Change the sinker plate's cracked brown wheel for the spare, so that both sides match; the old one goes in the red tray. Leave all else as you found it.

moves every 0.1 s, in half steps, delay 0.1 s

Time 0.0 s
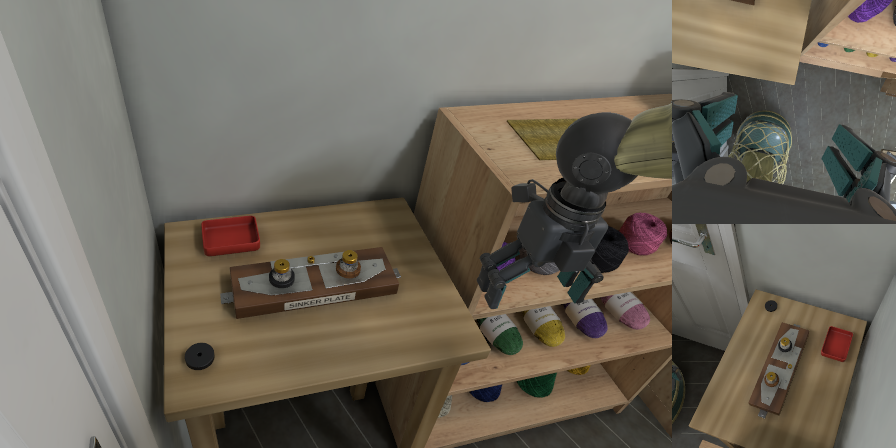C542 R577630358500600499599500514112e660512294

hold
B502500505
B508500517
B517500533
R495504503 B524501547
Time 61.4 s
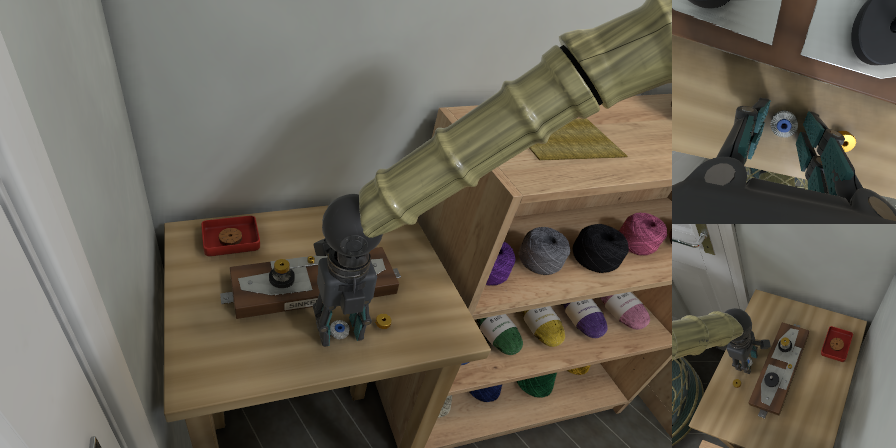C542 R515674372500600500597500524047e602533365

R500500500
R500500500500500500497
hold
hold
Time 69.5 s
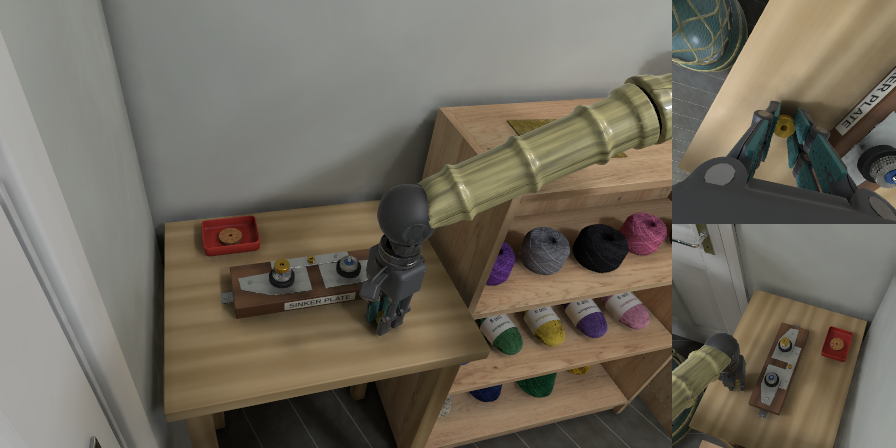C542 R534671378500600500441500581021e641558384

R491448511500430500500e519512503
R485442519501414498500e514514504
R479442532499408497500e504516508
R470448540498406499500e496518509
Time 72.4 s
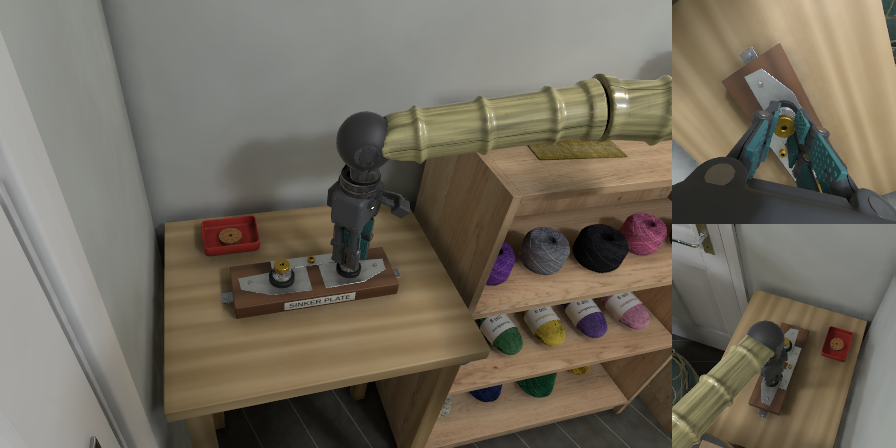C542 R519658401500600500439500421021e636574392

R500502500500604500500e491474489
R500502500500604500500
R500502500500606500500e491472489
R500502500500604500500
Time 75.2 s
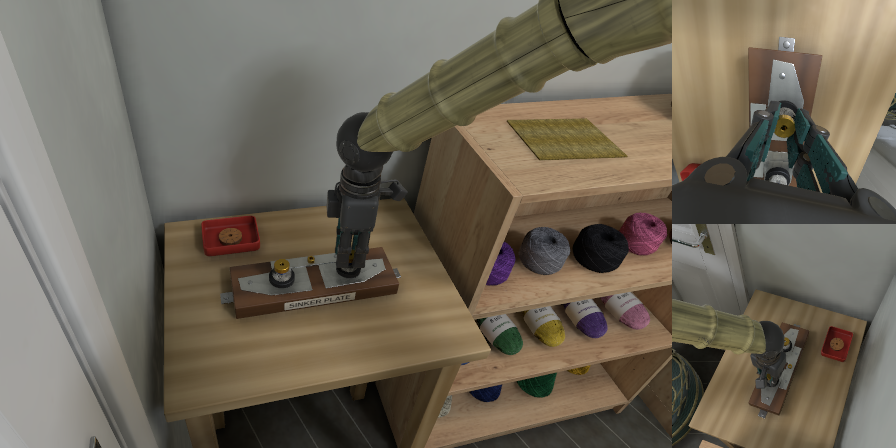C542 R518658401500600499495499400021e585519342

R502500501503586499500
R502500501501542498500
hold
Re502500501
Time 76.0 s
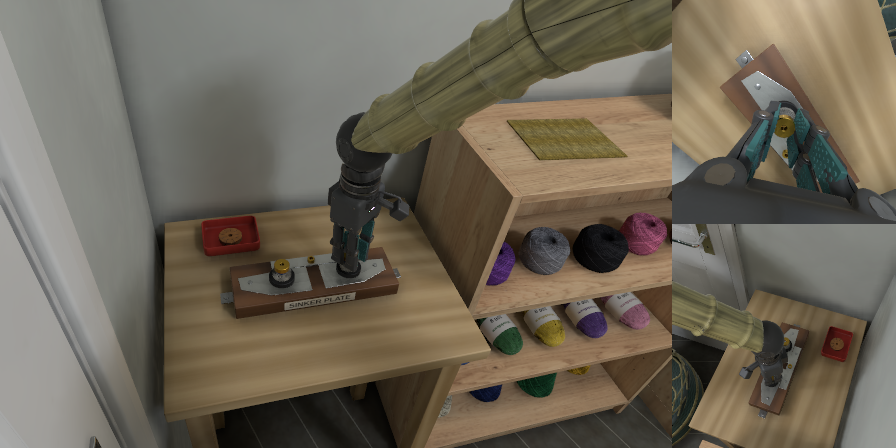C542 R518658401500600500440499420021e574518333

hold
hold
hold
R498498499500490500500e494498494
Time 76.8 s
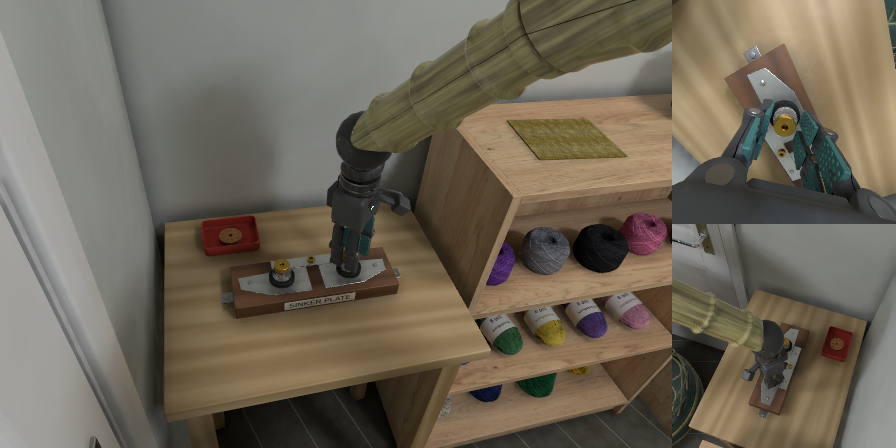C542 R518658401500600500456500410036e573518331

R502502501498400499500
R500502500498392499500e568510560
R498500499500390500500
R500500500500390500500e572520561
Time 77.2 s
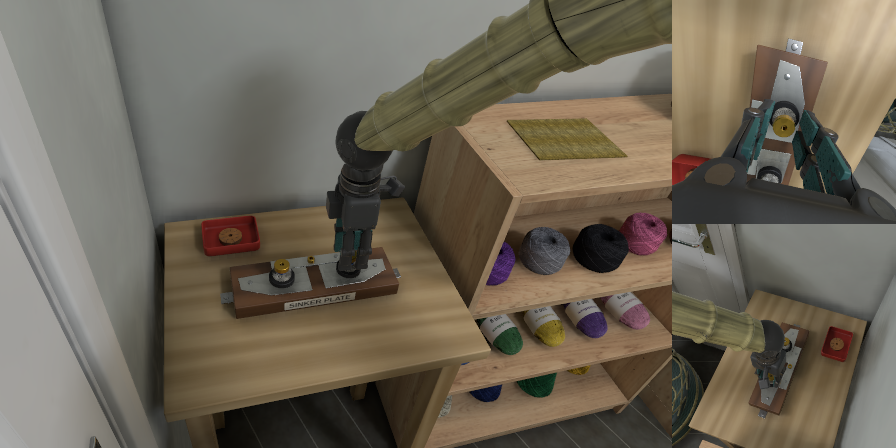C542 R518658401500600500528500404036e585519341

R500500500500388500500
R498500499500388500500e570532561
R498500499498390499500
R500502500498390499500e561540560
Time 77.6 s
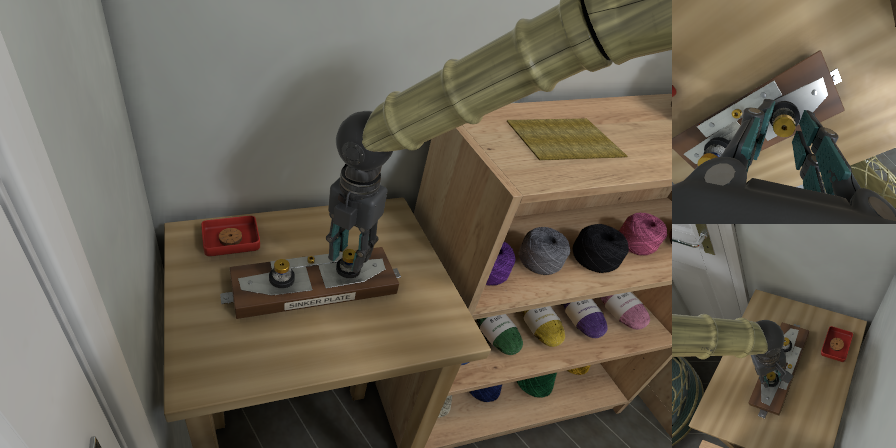C542 R518658401500600500590500457036e600524354

R500502500500390500500e560542557
R498502499500390500500
R498500499500390500500e552548552
R498500499500390500500
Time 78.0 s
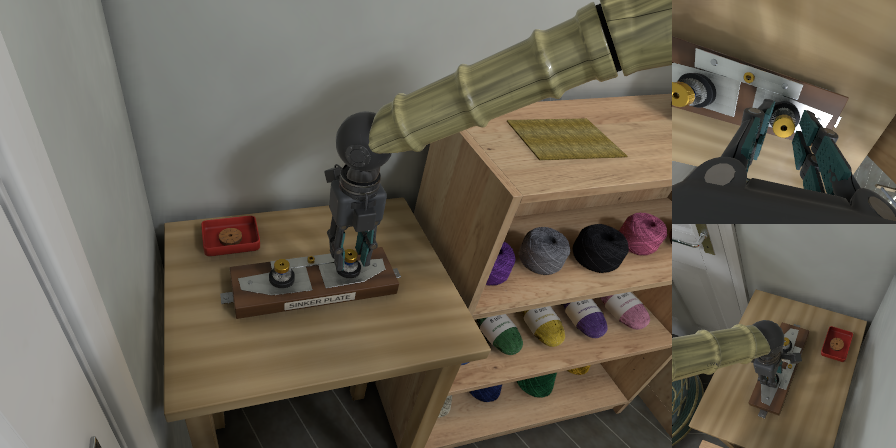C542 R518658401500600500593500537036e612533366

R501500498498388499500e545552545
R501500498498388499500
R498500499500390500500e535550538
R498500499500390500500
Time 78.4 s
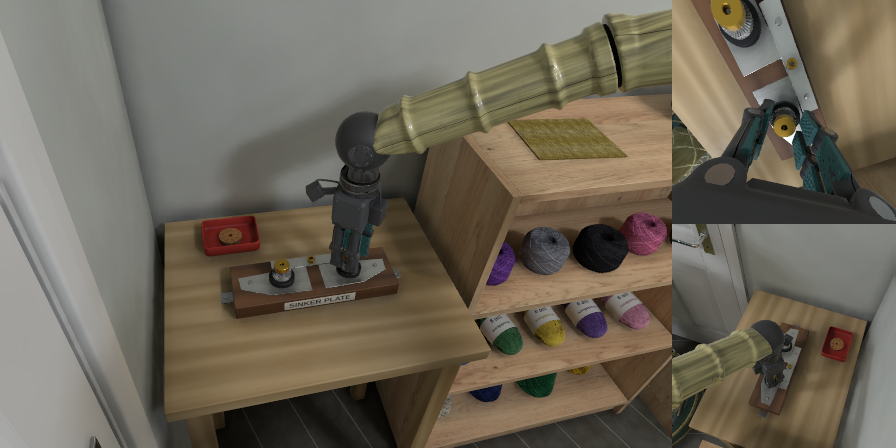C542 R518658401500600500534500594036e622543376

R500502500500388500500e526548532
R500502500500388500500
R498500499500392500500e524544526
R499498497500394500500
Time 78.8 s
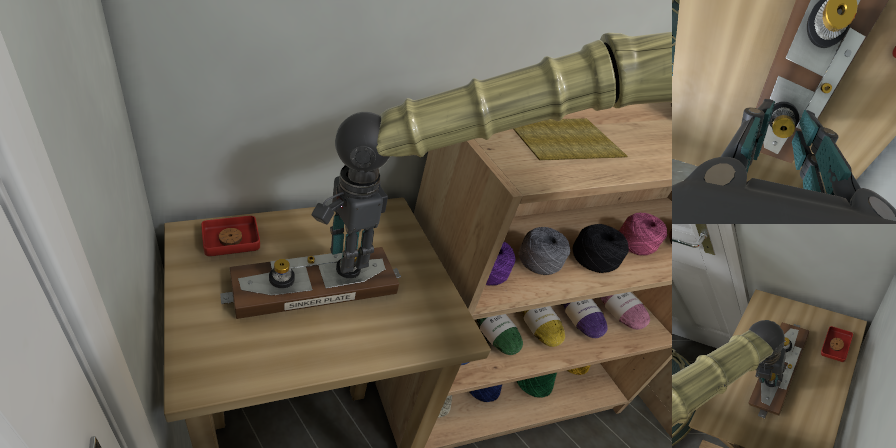C542 R519658401500600500454500589036e628553382

R499500497501394498500e517540521
R498502499501394498500
R500502500498394499500e514538519
R500500500498394499500
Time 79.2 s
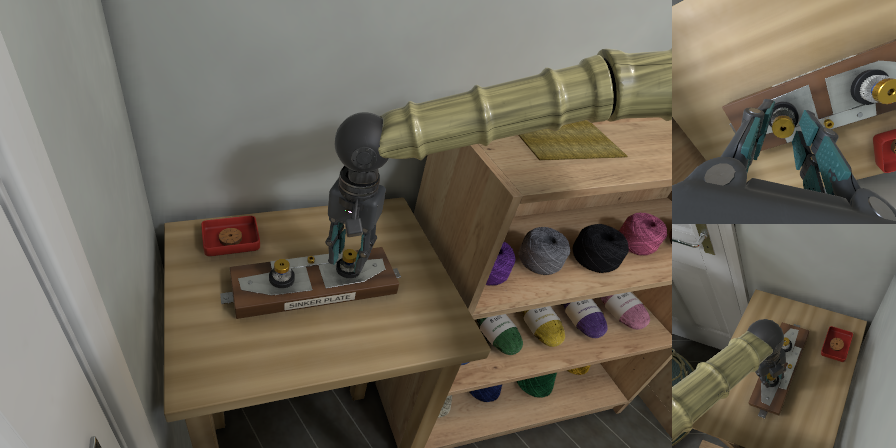C542 R518658401500600501404500529036e632561387

R500500500500394500500e512534515
R498500499500394500500
R498500499500394500500e510534514
R498498499500394500500
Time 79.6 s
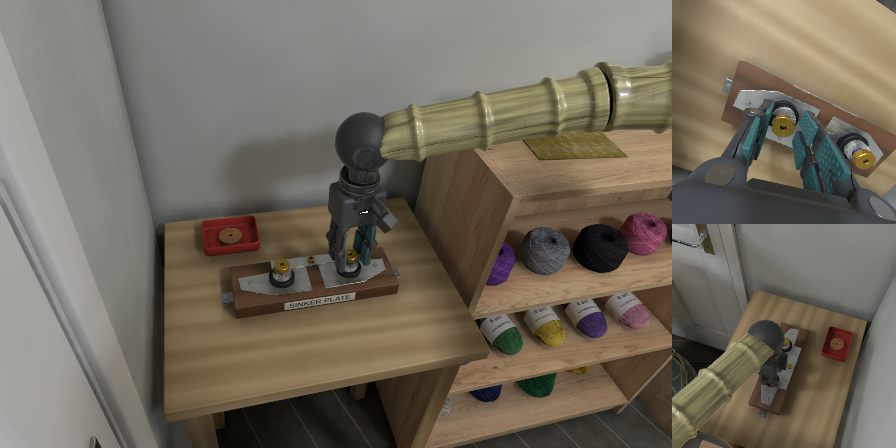C542 R518658401500600500412500452036e634569390

R501500498498422499500
R500500500500464500500
hold
R498500499500500500478
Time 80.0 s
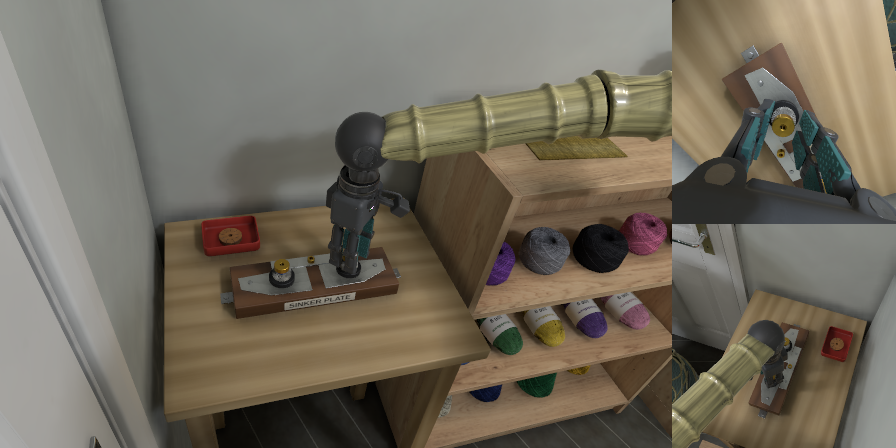C542 R518658401500600500451500413036e635573392

Re501506503
hold
hold
hold
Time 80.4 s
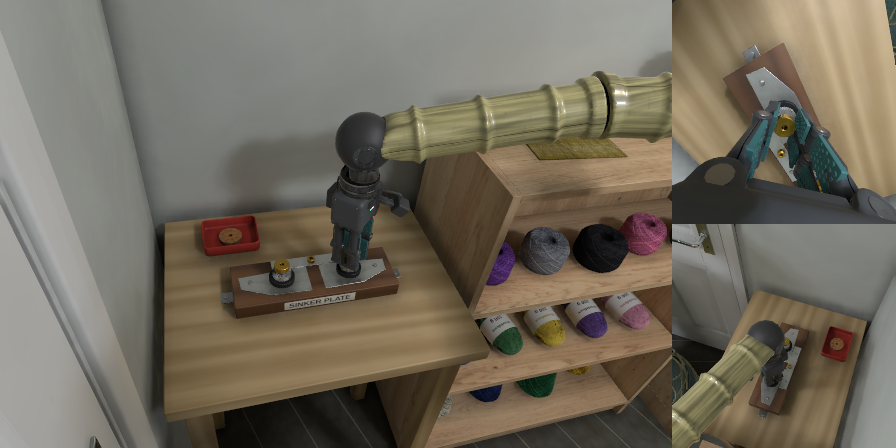C542 R519658401500600500451500413022e636573392

R498500499500528500500
R498500499500570500500e493482493
R499500497500598500490
R498500496500608500500e491470489
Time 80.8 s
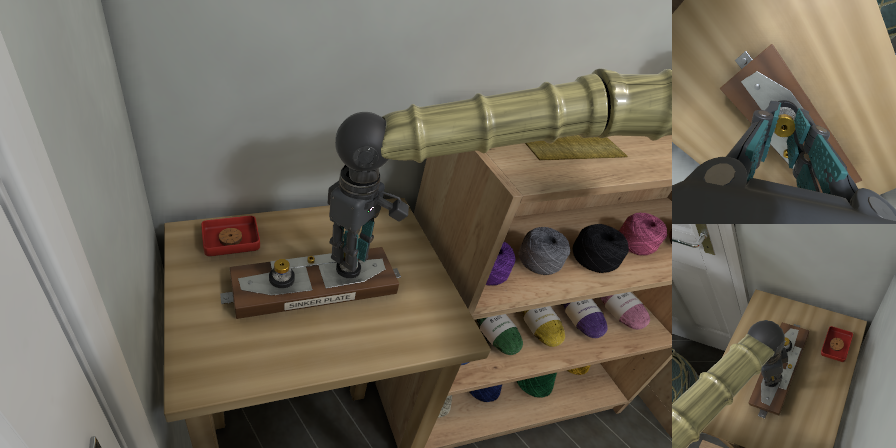C542 R519658401500600500432500427022e635571391

R498500496500608500500
R497500498500608500500e488468485
R497500498502608501500
R497500498502608501500e487466484
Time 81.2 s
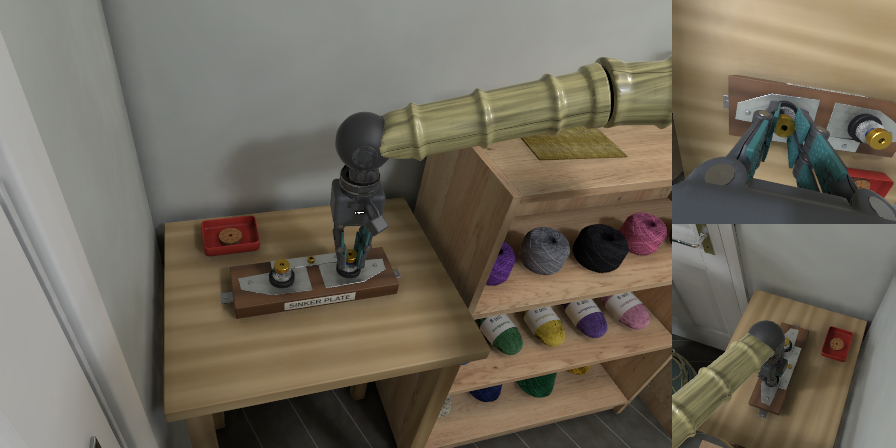C542 R519658401500600500400500498021e633565389

R497500498500608500500
R497500498500608500500e483464482
R497500498502608501500
R497500498502608501500e480460477
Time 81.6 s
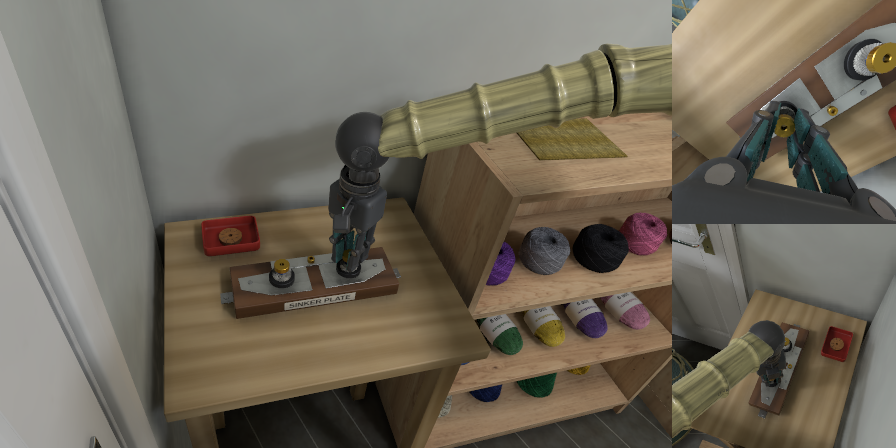C542 R519658401500600500429500570021e630557385

R498500499500608500500
R498500499500608500500e473456472
R498500499502608501500
R498500499502608501500e467456466
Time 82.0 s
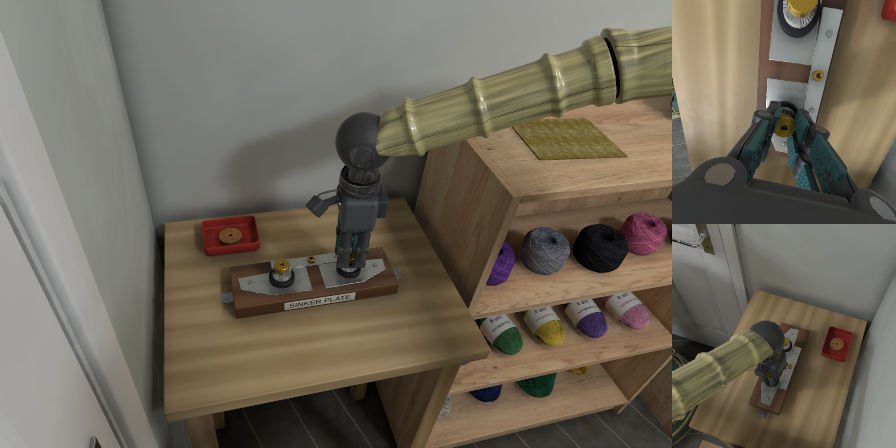C542 R519658401500600500501500600021e625548379

R498500499502608501500
R498500499502606501500e461454462
R498500499500606500500
R498500499500608500500e452454456
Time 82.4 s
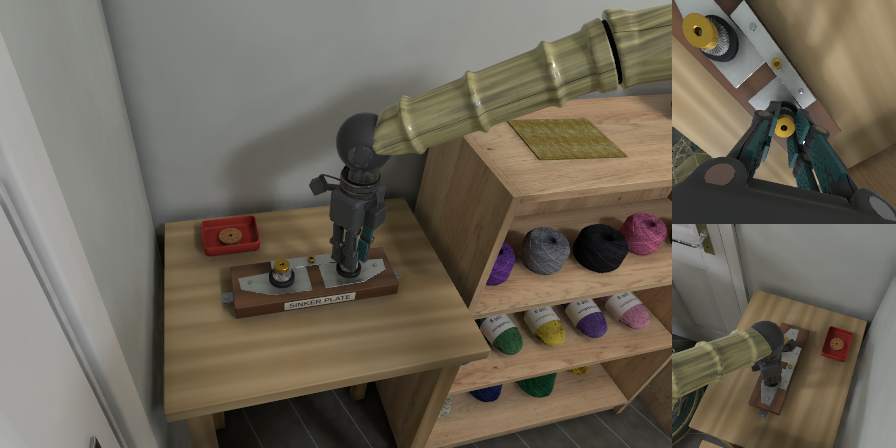C542 R519658401500600500573500569021e618538372

R498500499502608501500
R498500499500606500500e447458450
R500500500500606500500e443462449
R500500500503606499500e440464445
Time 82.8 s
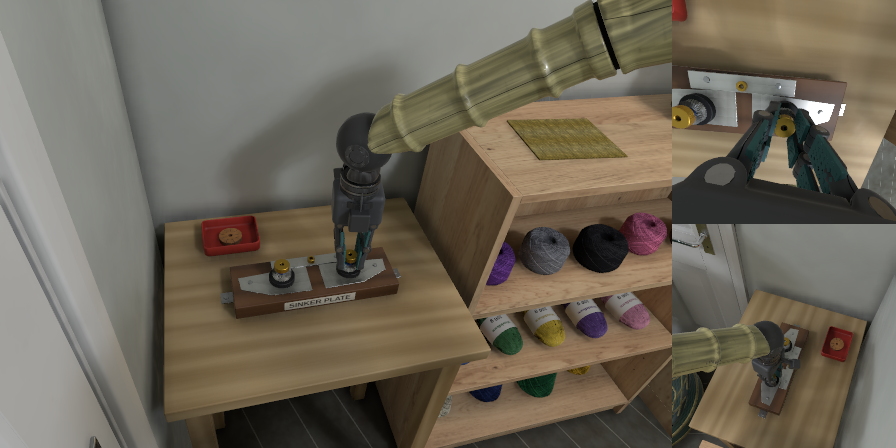C542 R518658401500600499600500495021e607529362

R500500500501608498500
R500500500500608500500
R500500500503606499500e431474441
R500500500503606499500
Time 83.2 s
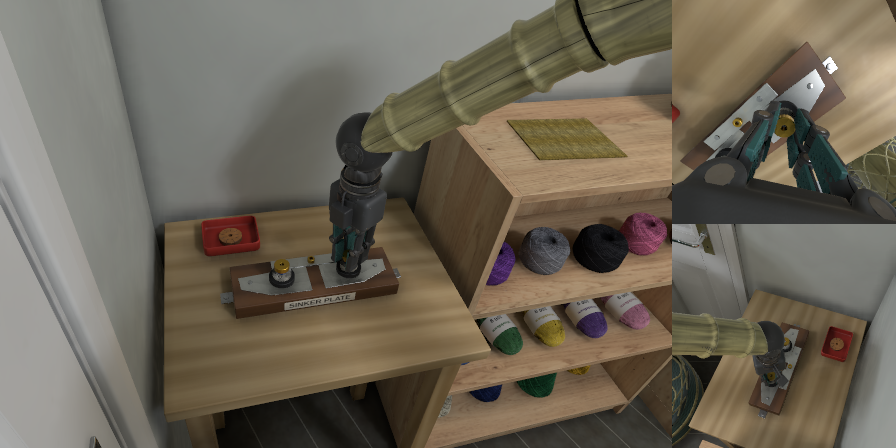C542 R518658401500600499566500425021e594522350

R500500500500606500500
R500500500500606500500e428490439
R500500500503606499500e429494440
R500500500501606498500
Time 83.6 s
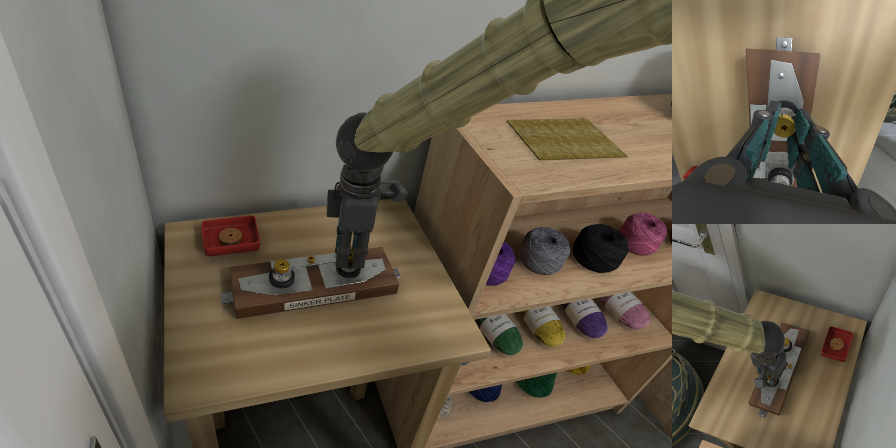C542 R518658401500600499492499400021e580518337

R500500500501578498500
R500498500503536499500
hold
hold
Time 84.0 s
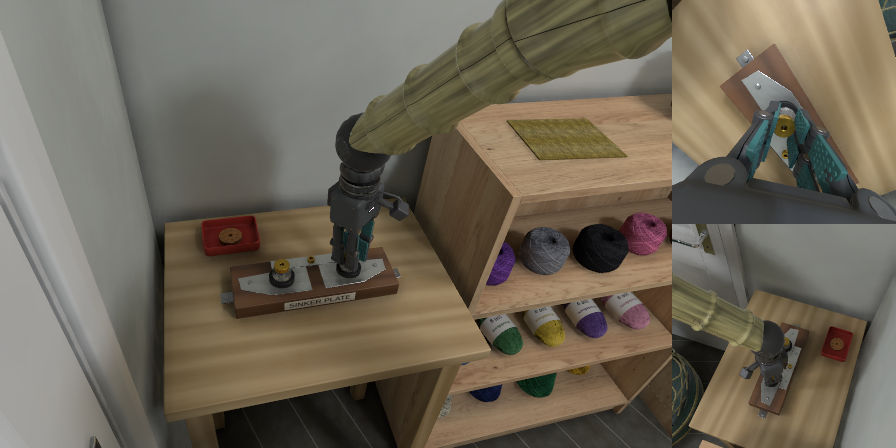C542 R518659401500600500440500420021e569518329

R500498500501498498515
hold
hold
hold
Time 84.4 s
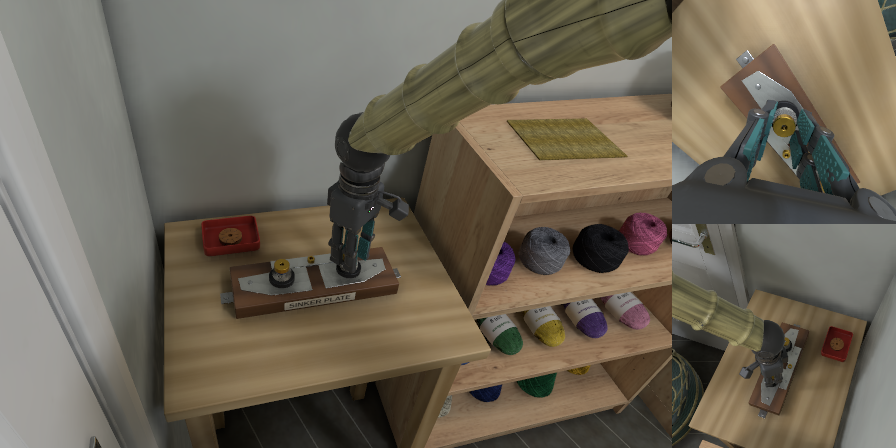C542 R518658401500600500440500420037e568518328

R500500500500496500500
R500498500500482500500
R500496500500462500500
R501498498500430500500e553496540
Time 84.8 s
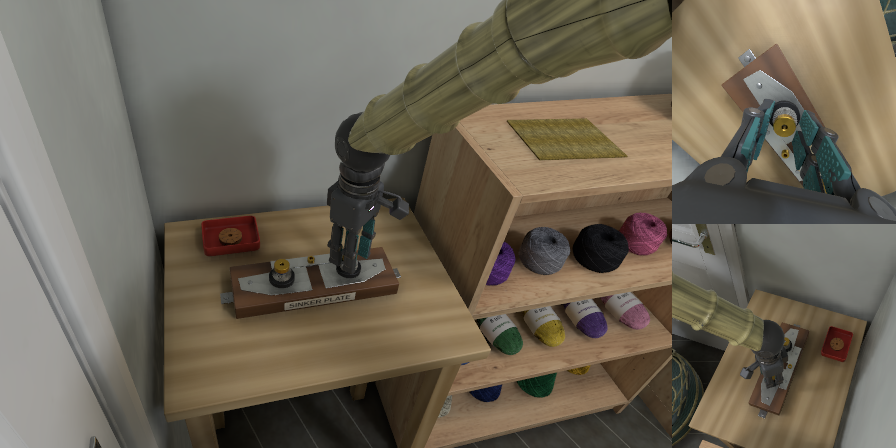C542 R518658401500600500445500416036e569518329

R501500498500402500500
R500502500498390499500e576508563
R498500499498390499500
R498500499500390500500
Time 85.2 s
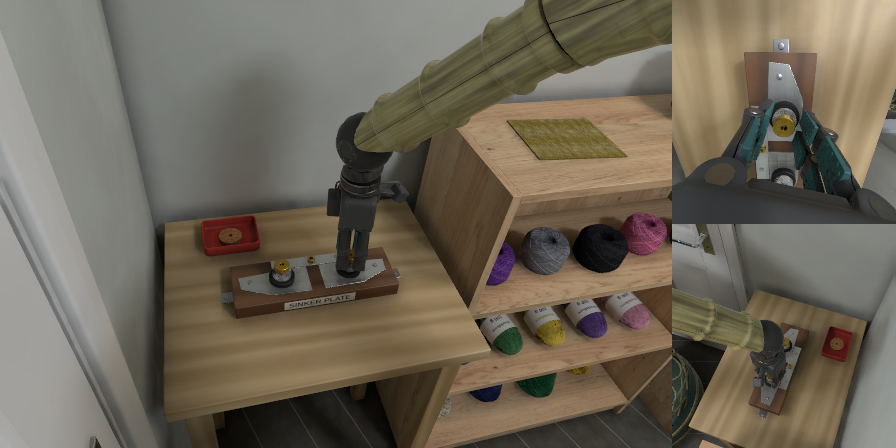C542 R519658401500600500508500400036e582518339

R500500500500388500500e573522564
R500500500498388499500
R499500502498390499500e569534563
R498502499498390499500
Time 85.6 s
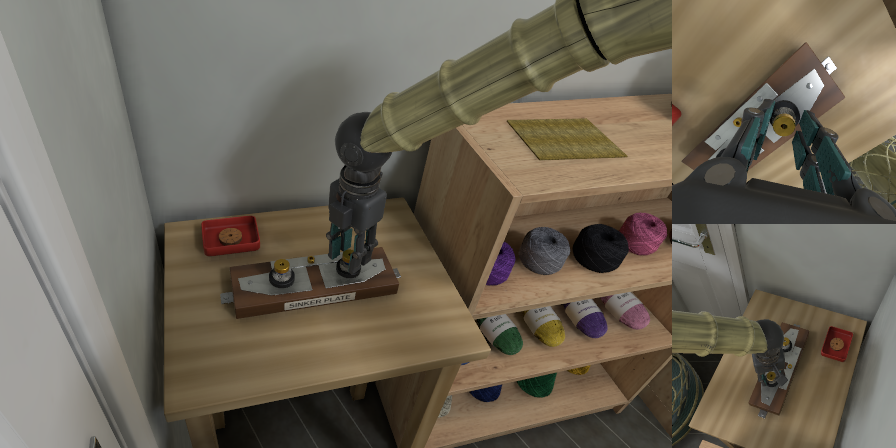C542 R518658401500600500579500439036e597523352

R498500499500390500500e563540557
R501500498500390500500
R501500498498390499500e555546551
R498502499498390499500
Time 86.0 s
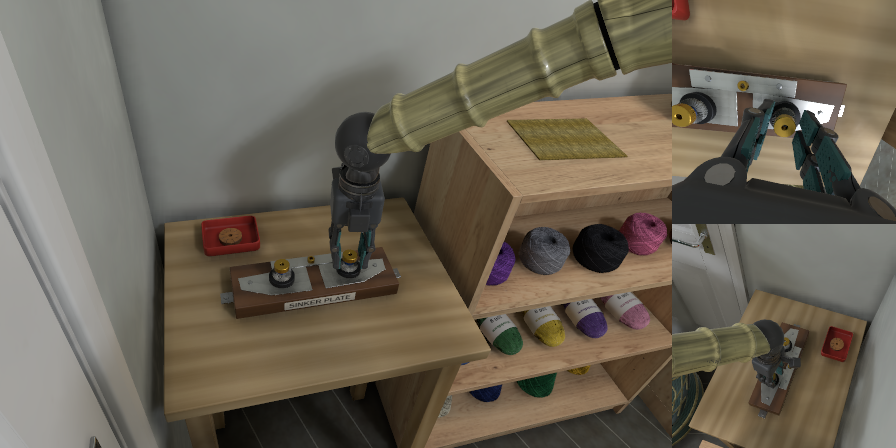C542 R518658401500600500598500517036e611531364

R499502502500390500500e545550547
R500500500500388500500
R501500498498388499500e538550540
R499500497498388499500
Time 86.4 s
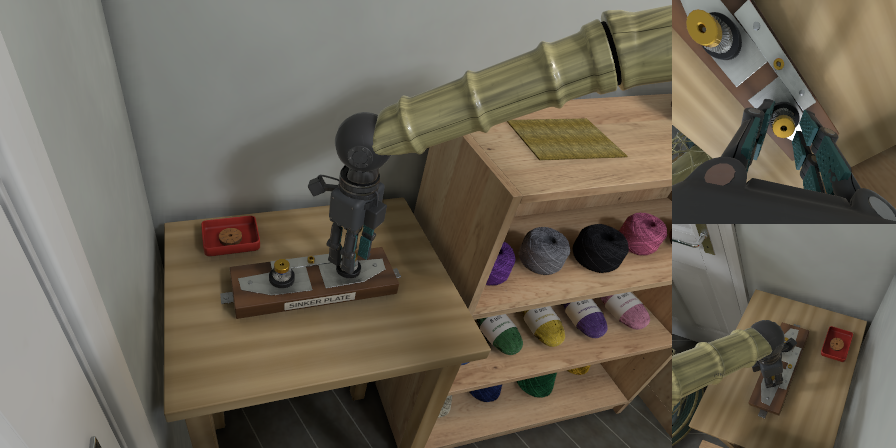C542 R518658401500600500553500585036e620542374

R498502499500390500500e531548533
R498500499500390500500
R498500499500390500500e524546528
R498500499500390500500
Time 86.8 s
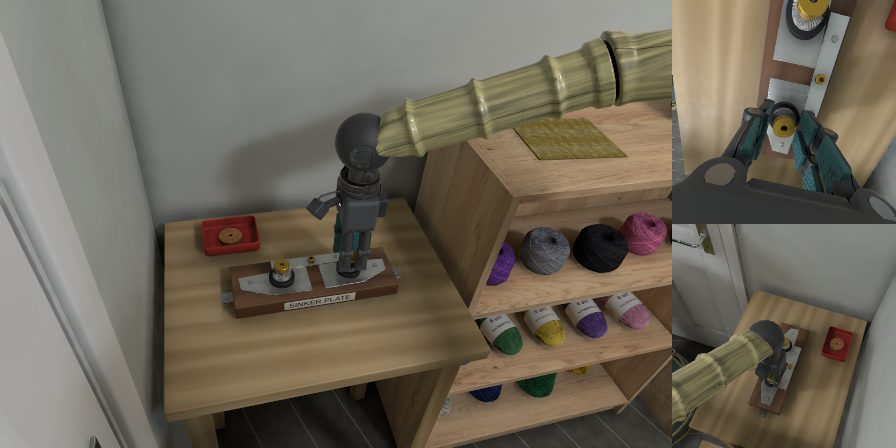C542 R518658401500600500474500596036e627552382

R500502500500392500500e519542522
R500500500500394500500
R499500497498394499500e514538519
R498500499499394497500
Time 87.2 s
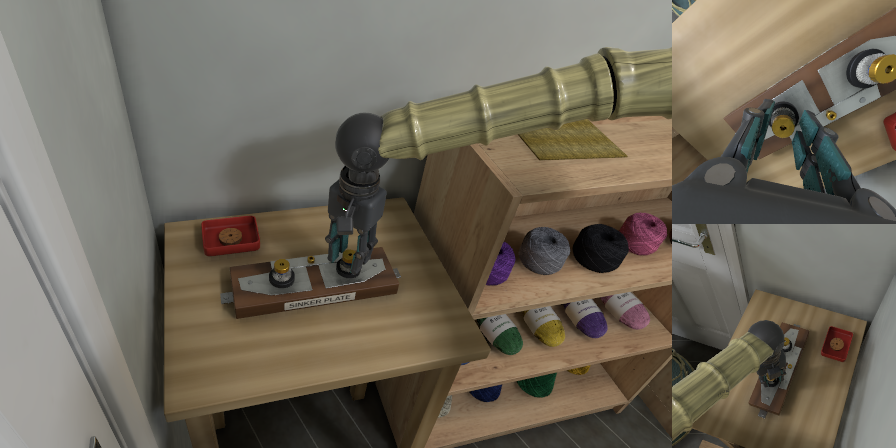C542 R518658401500600500412500547036e631560386

R498500499500394500500e512536518
R498500499500394500500
R501500498500396500500e513534513
R500500500500394500500
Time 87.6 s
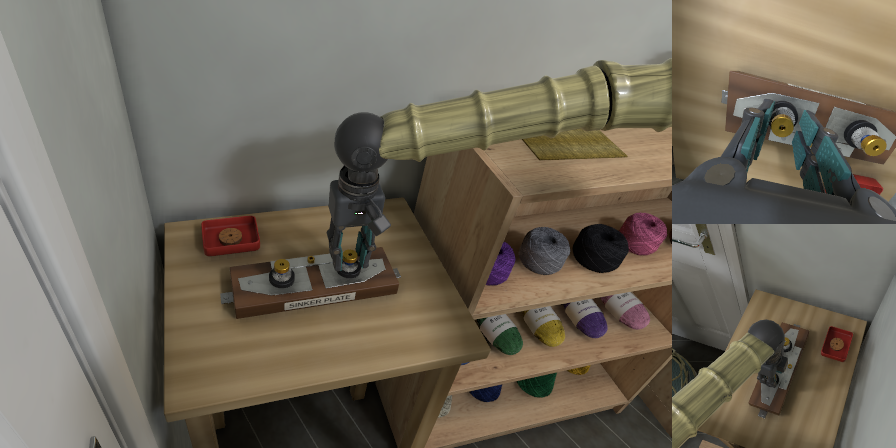C542 R518658401500600500405500470036e634568390

R500500500500394500500e508532513
R500500500500422500500
R499500497500464500500
hold
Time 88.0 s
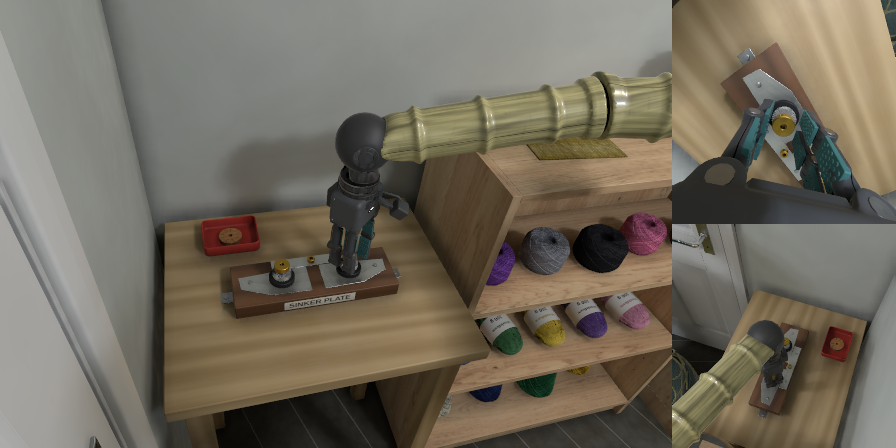C542 R519658401500600500447500415036e636574392

R498498499500500500478
hold
hold
hold
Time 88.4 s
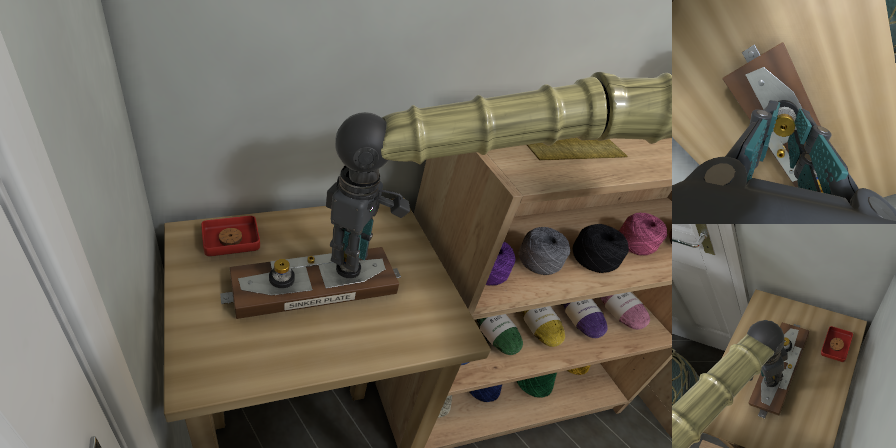C542 R519658401500600500451500413022e636574392

hold
R497500498500528500500
R497500498500572500490e493482493
R497500498500600500500
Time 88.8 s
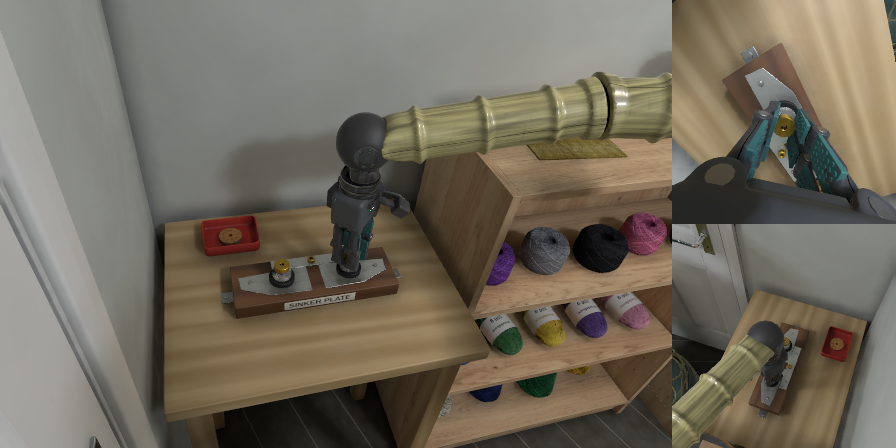C542 R519658401500600500444500417022e636573392

R498502499500606500500e491474489
R498502499500608500500
R497502498500610500500e489470488
R497502498500608500500
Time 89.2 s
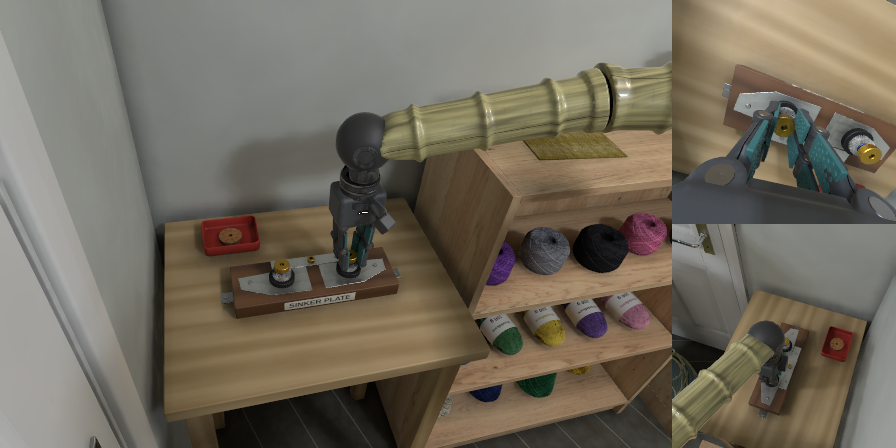C542 R519658401500600500402500478022e634567390

R497502498500608500500e487466484
R497502498502608501500
R497502498502610501500e483464482
R497502498500610500500
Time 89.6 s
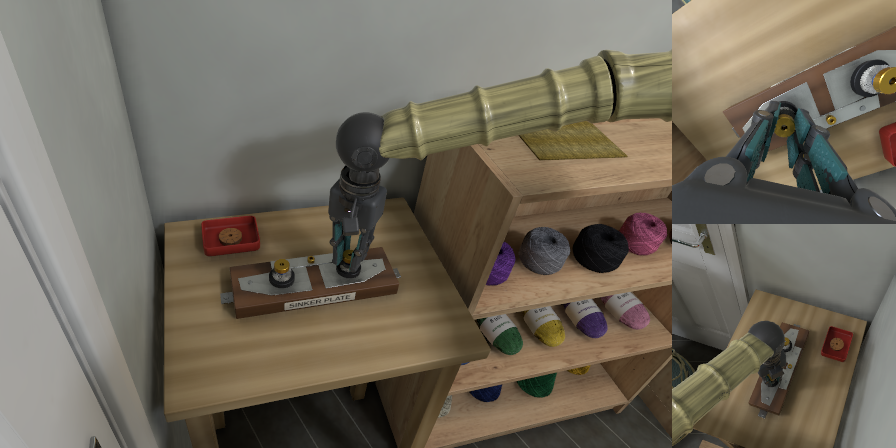C542 R519658401500600500416500555022e631560386

R498502499500608500500e478462478
R498502499500608500500
R498502499500608500500e475458473
R498502499500610500500
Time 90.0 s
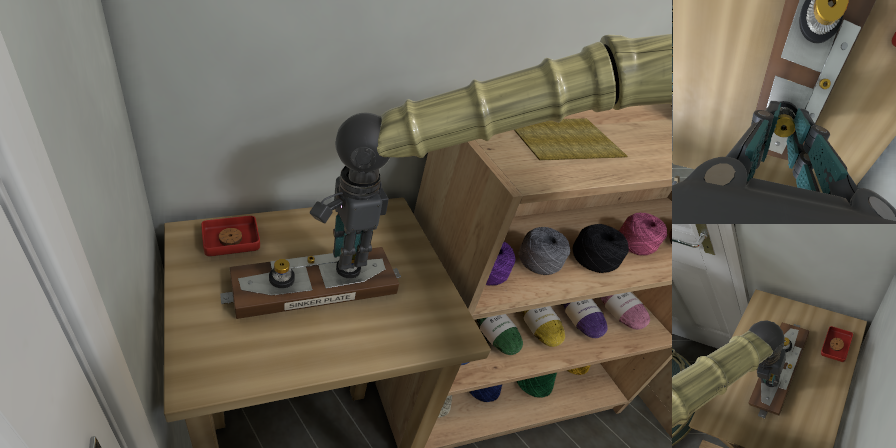C542 R519658401500600500481500598021e627552381

R498502499500608500500e470456470
R498502499502608501500
R498502499502608501500e464454464
R498502499500608500500
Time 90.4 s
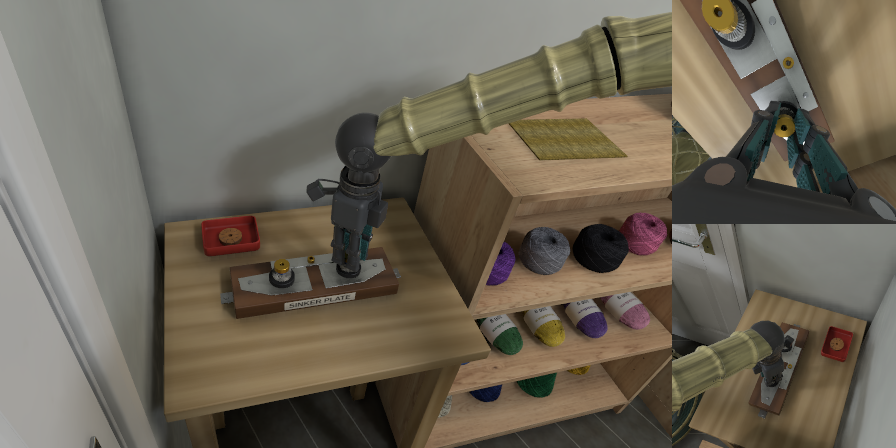C542 R519658401500600500557500582021e620542375

R498502499500608500500e454456457
R498502499500608500500
R498502499500606500500e449458451
R500502500502606501500
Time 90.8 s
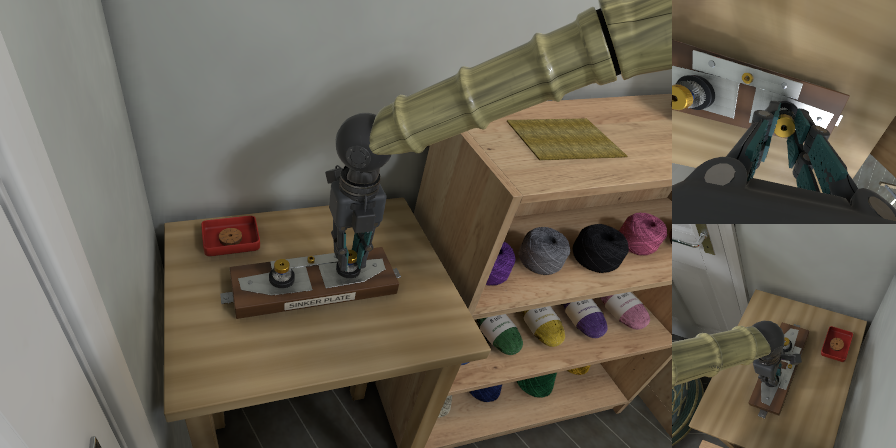C542 R518658401500600500599500515021e611532366

R500502500502606501500e442462447
R500500500500608500500
R500500500500608500500e434468444
R500500500503606499500e433472443
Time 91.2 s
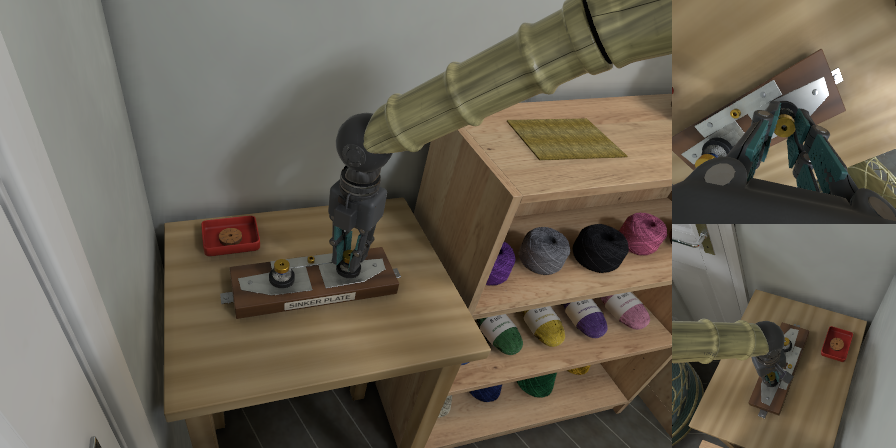C542 R518658401500600499580500440021e599524354

R500500500503606499500
R500500500501606498500
R500500500501608498500e428488439
R500500500503608499500
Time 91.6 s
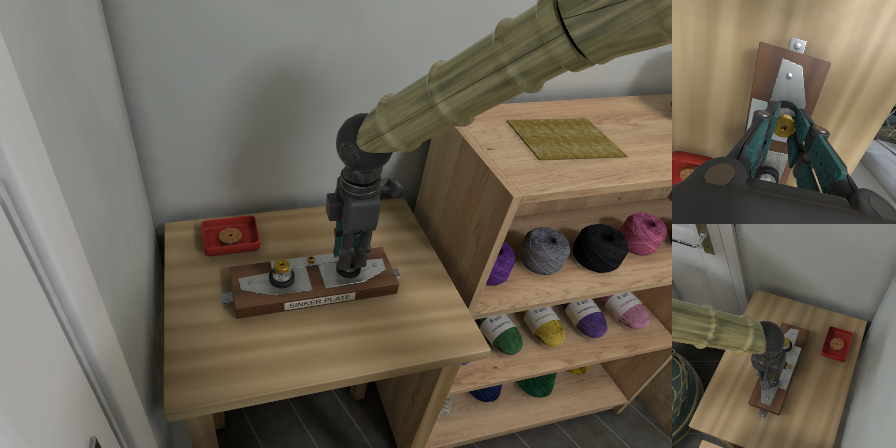C542 R518659401500600499512499401021e585519342

R500500500502606501500
R500500500501578498500e447500457
R500500500501534498500
hold
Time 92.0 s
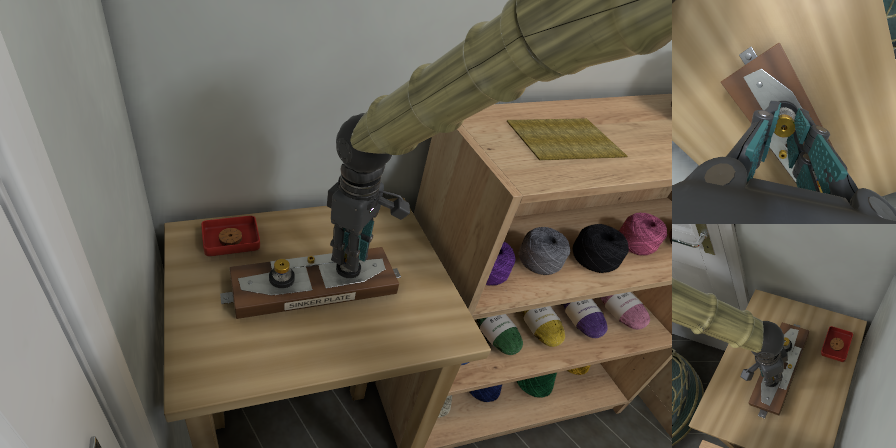C542 R518659401500600500443500418021e571518331

hold
R500500500500500500514
hold
hold
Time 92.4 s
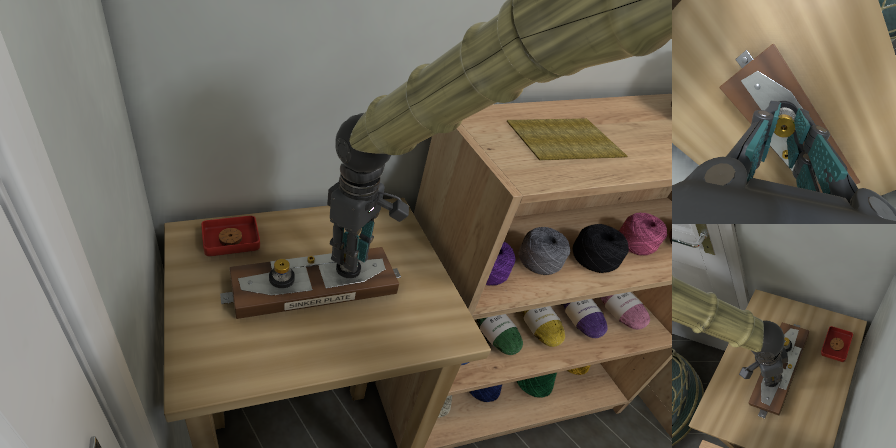C542 R518659401500600499440499420021e571518331

hold
R500498500501496498500
R500496500501482498500e489498488
R500496500500460500500e499496497
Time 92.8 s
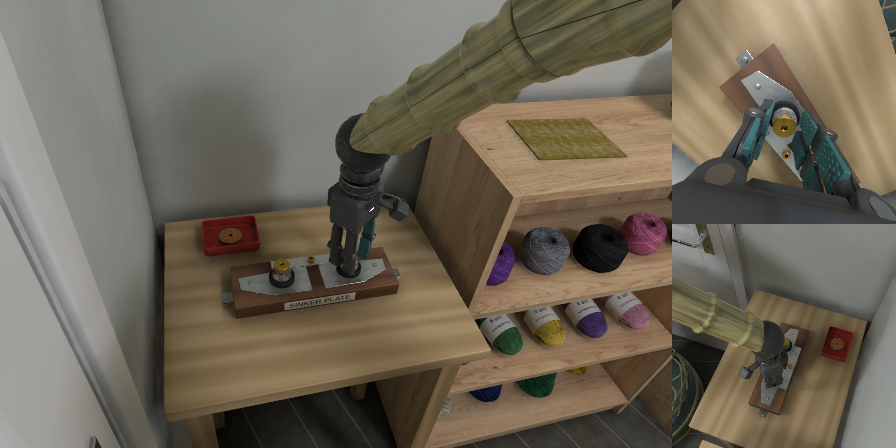C542 R518659401500600500441500419036e571518330

R499498497500428500500
R501500498500402500500e563500550
R502500501500392500500
R500500500498390499500e574510562
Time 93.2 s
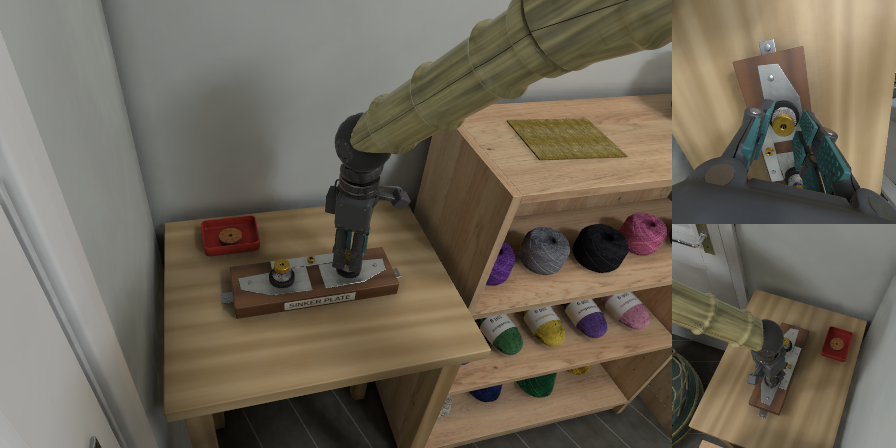C542 R518658401500600500487500401036e577518335

R498500499498390499500
R499502502500390500500e573520564
R500502500500388500500
R499500497498388499500e568530560
